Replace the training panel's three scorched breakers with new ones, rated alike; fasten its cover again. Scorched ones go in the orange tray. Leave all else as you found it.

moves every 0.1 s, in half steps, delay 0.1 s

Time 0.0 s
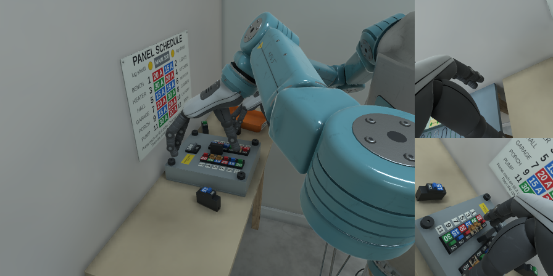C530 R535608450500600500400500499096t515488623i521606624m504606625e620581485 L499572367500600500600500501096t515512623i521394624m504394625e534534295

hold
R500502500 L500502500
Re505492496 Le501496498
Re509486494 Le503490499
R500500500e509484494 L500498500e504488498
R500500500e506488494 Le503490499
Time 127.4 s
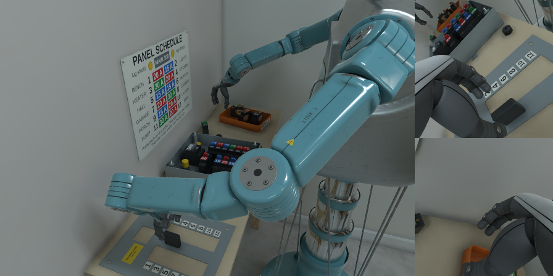C530 R510628543500600500446500584055t515512624i524582625m506582625e588566549 L473640380500600500462500408052t515487624i524420626m506420626e523572337

R452500452500536500500
R453500453500534500500e425510442
R455500455500534500500
R459504458500532500500
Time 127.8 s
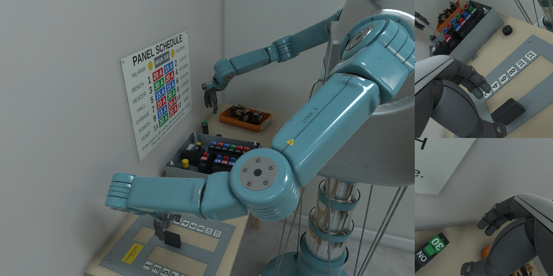C530 R500628533500600500470500595055t515512624i524582625m506582625e572569536 L473640380500600500462500408052t515487624i524420626m506420626e523572337

R465510464500526500500
R476520477502516499500
R487524488502508499500
R496518495
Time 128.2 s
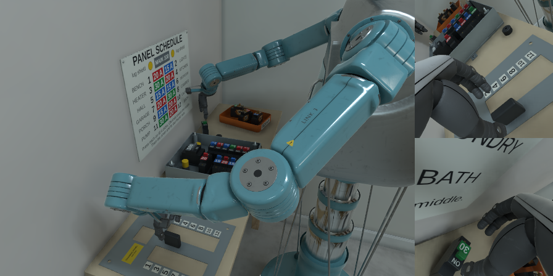C530 R493631526501600500486500599055t515512624i524582625m506582625e564571526 L473640380500600500462500408052t515487624i524420626m506420626e523572337

hold
hold
hold
R503514501
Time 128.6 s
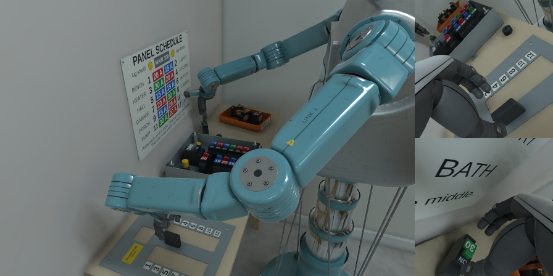C530 R493633526501600500487500599055t515512624i524582625m506582625e564571525 L473640380500600500462500408052t515487624i524420626m506420626e523572337

R504526500
R504532500
R502530499499502503500
R500526500
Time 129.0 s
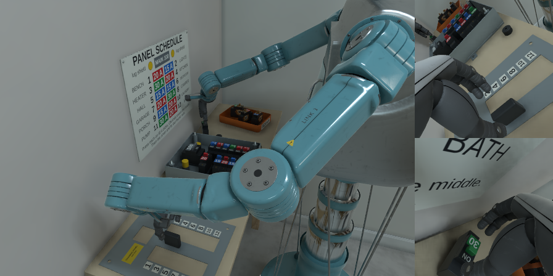C530 R494638526501600500487500599055t515512624i524582625m506582625e565573524 L473640380500600500462500408052t515487624i524420626m506420626e523572337

R500522500500500500500
R500514500
hold
R500500500
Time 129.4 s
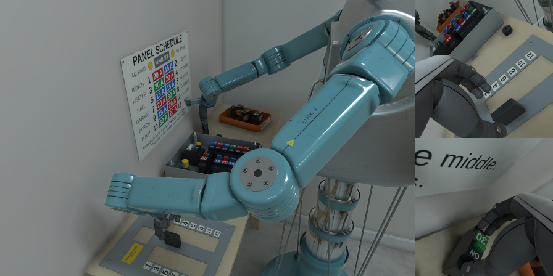C530 R494642526500600500487500599055t515512624i524582625m506582625e565575522 L473640380500600500462500408052t515487624i524420626m506420626e523572337

hold
Rt500503500i500497500m500497500
Rt500505500i500495500m500495500
R499500503t500505500i500495500m500495500
Rt500504500i500495500m500495500
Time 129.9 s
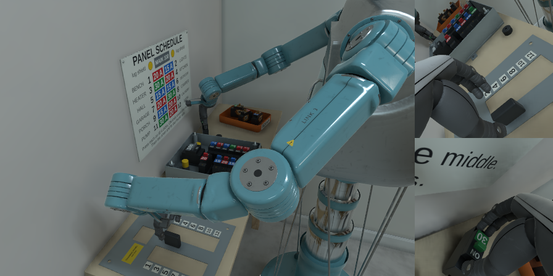C530 R494642526500600500487500599047t515516624i524578625m506578625e565575522 L473640380500600500462500408052t515487624i524420626m506420626e523572337

Rt500504500i500495500m500495500
Rt500504500i500495500m500495500
R501500497t500499500i500495500m500495500
Rt500506499i499497499m500497499
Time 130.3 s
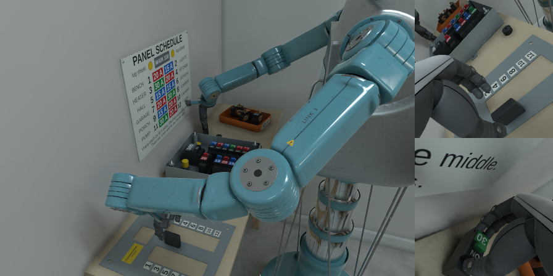C530 R494642526500600500487500599041t515517625i524573626m506573626e565574522 L473640380500600500462500408052t515487624i524420626m506420626e523572337

R499498498t502521496i499491498m500492497
R500486500t503535490i498486496m499487495
R500472500t503536488i498483496m499484494
R500460500t503537488i498481495m499482494
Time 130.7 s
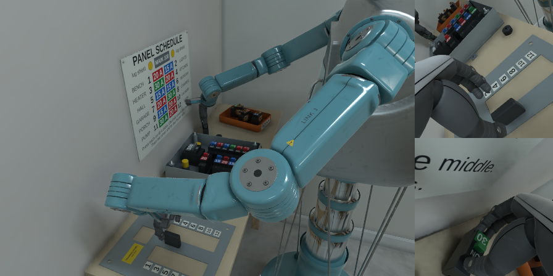C530 R494639526500600500487500599037t515520624i523572625m506572625e565574524 L473640380500600500462500408052t515487624i524420626m506420626e523572337

R500454500t503536488e499480520
R501460502e498480518
R500470500
hold
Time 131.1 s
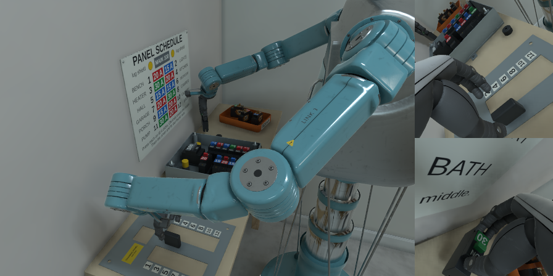C530 R494631526500600500487500599037t515520624i524572625m506572625e565570527 L473640380500600500462500408052t515487624i524420626m506420626e523572337

R500494500
hold
hold
R500478500
R500456500
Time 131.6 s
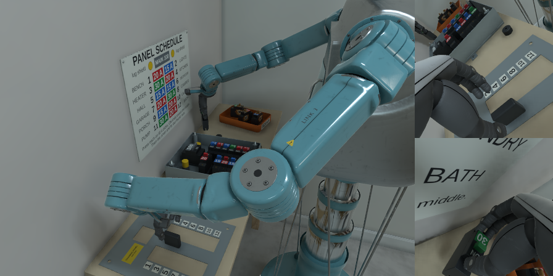C530 R494630526500600500487500599037t515520624i524572625m506572625e565570527 L473640380500600500462500408052t515487624i524420626m506420626e523572337

R500432496500496500500
R502422489500488500500
R501440480500478500500
R503472469500468500500
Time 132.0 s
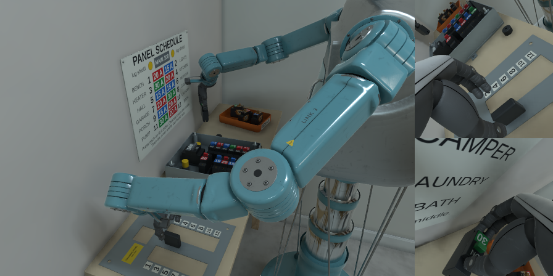C530 R494616524500600500481500598037t515520624i524572625m506572625e565565532 L473640380500600500462500408052t515487624i524420626m506420626e523572337

R505490466500462500500e511492519
R504498464500462500500e513492517
R502498465500462500500
R504500464499462498500
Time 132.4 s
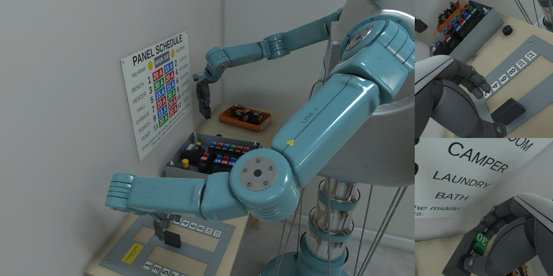C530 R495614517500600500456500590037t515520624i524572625m506572625e568564535 L473640380500600500462500408052t515487624i524420626m506420626e523571337

R505500466499462498500
R504500464498462501500
R504500464498462501500
R504500464500462500500
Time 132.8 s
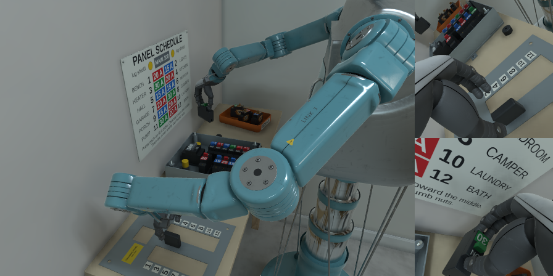C530 R496614509500600500432500574037t515520624i524572625m506572625e570564538 L473640380500600500462500408052t515487624i524420626m506420626e523571337

R504500464500462500500
R504500464500462500500e507492512
R504498464500462500500e504490511
R502498465498462501500e503492509
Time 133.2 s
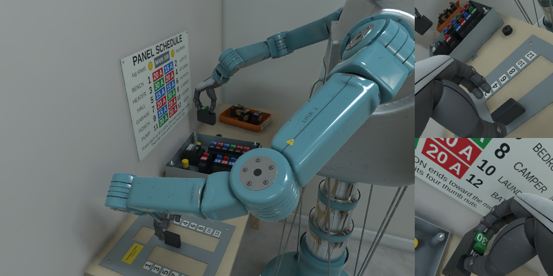C530 R497614502500600500414500552037t515520624i524572625m506572625e572563540 L473640380500600500462500408052t515487624i524420626m506420626e523572337

R502498465498462501500
R505498466500464500500
R505500466500464500500
R504500464499462498500
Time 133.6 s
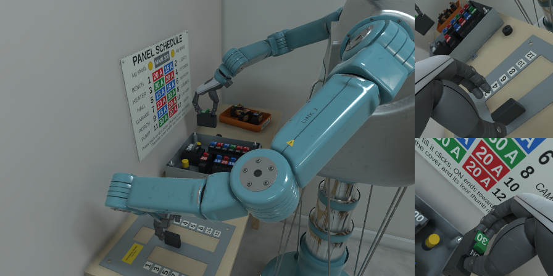C530 R497614494500600500404500526037t515520624i524572625m506572625e573562541 L473640380500600500462500408052t515487624i524420626m506420626e523572337

R504498464499462498500
R504498464500462500500
R504500464498462501500
R504500464498462501500e494488500
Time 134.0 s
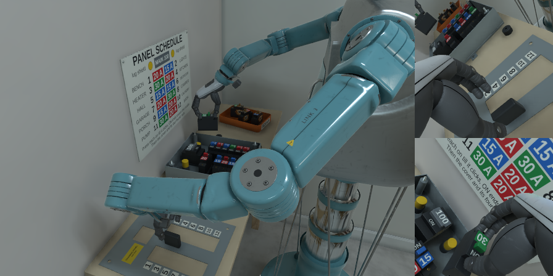C530 R498614487500600500400500498037t515520624i524572625m506572625e572561541 L473640380500600500462500408052t515487624i524420626m506420626e523572337

R503500467500462500500
R502498465500462500500
R504498464500462500500
R504498464500462500500
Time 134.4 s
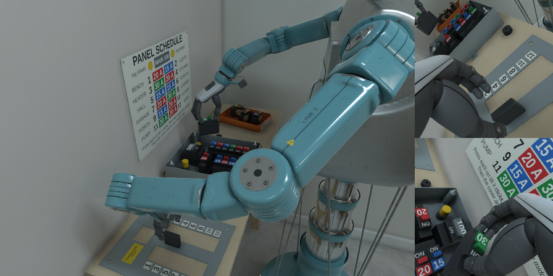C530 R499614479500600500405500470037t515520624i524572625m506572625e570559541 L473640380500600500462500408052t515487624i524420626m506420626e523572337

R505500466499462498500
R504500464499462498500
R504500464500462500500
R504498464498462501500
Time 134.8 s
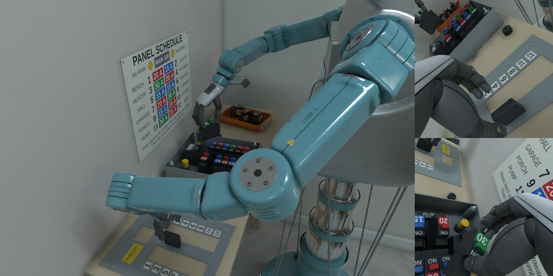C530 R500614471501600500417501444037t515520624i524572625m506572625e567557539 L473640380500600500462500408052t515487624i524420626m506420626e523572337

R504498464498462501500
R504500464500462500500
R504500464500462500500
R503498467500462500500
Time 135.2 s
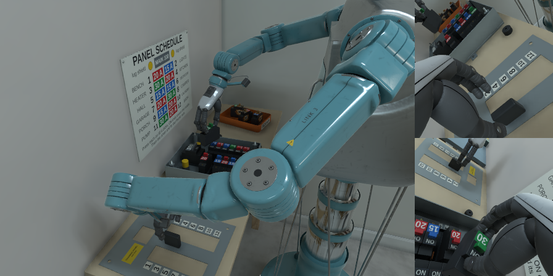C530 R501614464501600500436500423037t515520624i524572625m506572625e563556535 L473640380500600500462500408052t515487624i524420626m506420626e523572337

R503500467500462500500e478494474
R505506466500464500500
R504522471500470500500
R502536478500476500500
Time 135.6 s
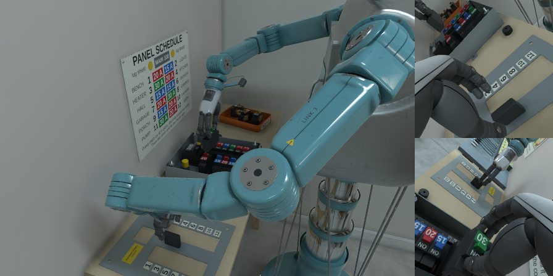C530 R501615457501600500458500409037t515520624i524572625m506572625e559557529 L473640380500600500462500408052t515487624i524420626m506420626e523572337

R500540489
R500536496500496500500
R500530500
R500524500
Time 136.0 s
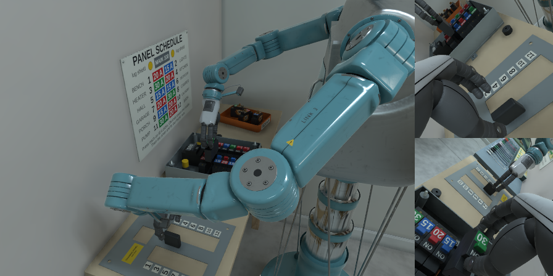C530 R502623454501600500466500406037t515520624i524572625m506572625e558562525 L473640380500600500462500408052t515487624i524420626m506420626e523572337

R500514500
hold
hold
hold
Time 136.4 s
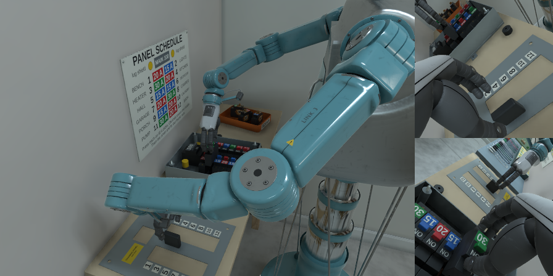C530 R501626454501600500466500406037t515520624i524572625m506572625e559563525 L473640380500600500462500408052t515487624i524420626m506420626e523572337

R500514500
R501532502
R500544500
R500546500
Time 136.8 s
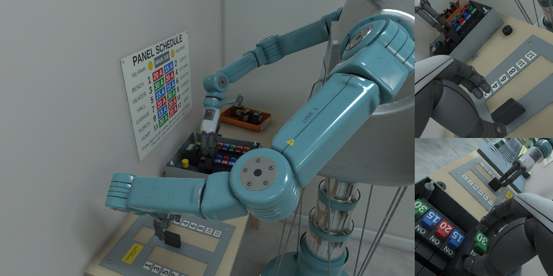C530 R501632455501600500466500406037t515520624i524572625m506572625e559566523 L473640380500600500462500408052t515487624i524420626m506420626e523572337

R500542500
R500532500
R500522500
R500516500
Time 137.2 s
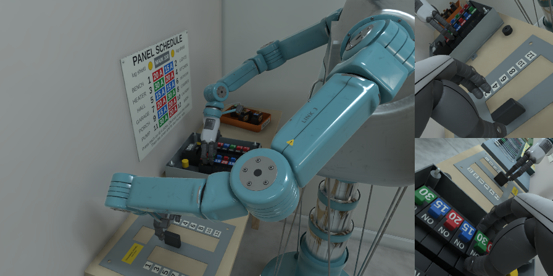C530 R501639454501600500466500406037t515520624i524572625m506572625e560570520 L473640380500600500462500408052t515487624i524420626m506420626e523572337

R501516502
R501522502502500499500
R501528502e499506492
R501532504
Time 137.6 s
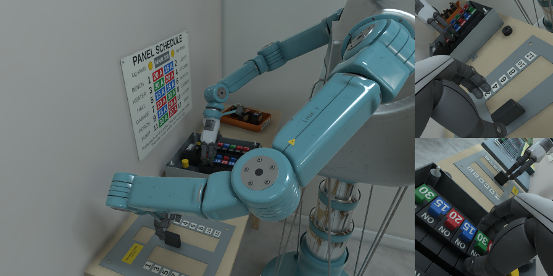C530 R501639454500600500466500406037t515519624i524571625m506571625e560569520 L473640380500600500462500408052t515487624i524420626m506420626e523572337

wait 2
R501530504
hold
R501528504
R501520504
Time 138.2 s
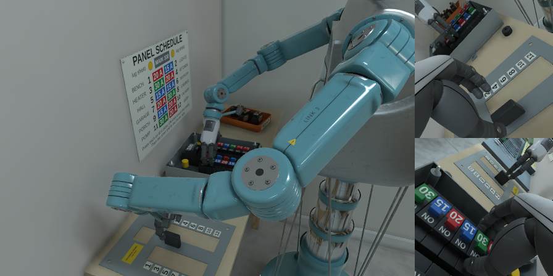C530 R501639454500600500466501406037t515519624i524571625m506571625e559569519 L473640380500600500462500408052t515487624i524420626m506420626e523572337

R501510504
R501502504
R501494504
hold
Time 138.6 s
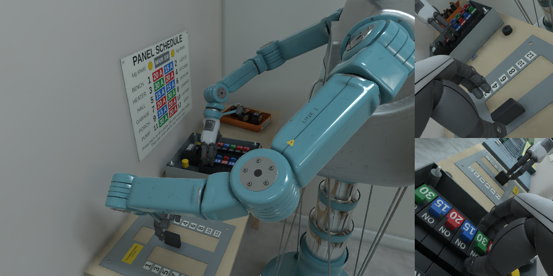C530 R501639454501600501466501406037t515519624i524571625m506571625e560569520 L473640380500600500462500408052t515487624i524420626m506420626e523572337

hold
hold
L500514500t500494500i500506500m500506500
L499528498t500489500i500512500m500512500
L500532500t500488500i500513500m500513500
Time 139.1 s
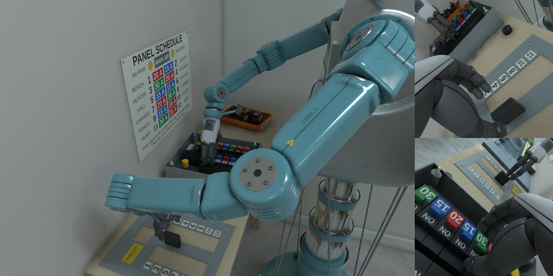C530 R502639454501600500466501406037t515519624i524572625m506572625e560569520 L472642379500600500462500408045t515484625i524423626m506423626e523573339

L500530500t500490500i500506500m500506500
L501526502t500497500i500504500m500504500
L500522500
L500512500t500496499i499505499m500505499
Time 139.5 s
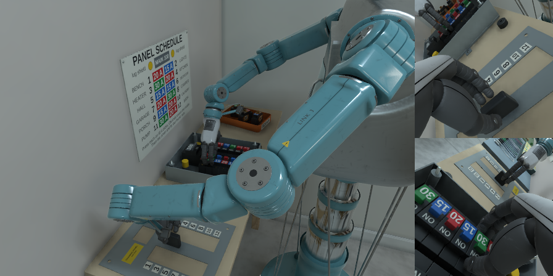C530 R502639454501600500466501406037t515519624i524572625m506572625e560569520 L472648380500600500462500408025t515474625i524433626m506433626e522575342

Lt500498500i500501500m500501500
L502500499
Lm500499500
Rt503528492i499486496m500486495 Lt500498500i500504500m500504500
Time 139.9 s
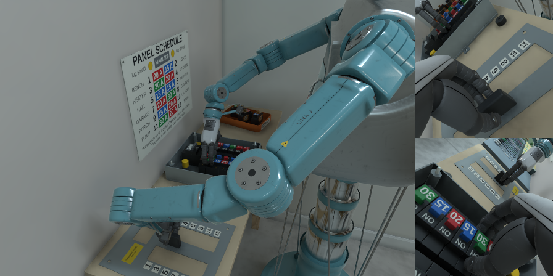C530 R502639454501600500466501406037t515519624i524572625m506572625e560569520 L472649379500600500461500408022t515472625i524435626m506435626e523575342

Rt501510498i500495499m500495498 L501500502t500495500i500506500m500506500
R501498502t500499500i500501500m500501500 Lt500494500i500507500m500506500
R501500502t500499500 L501500502t500495500i500507500m500506500
Rt500498500i500501500m500501500 Lt499500500i500507500m500506500
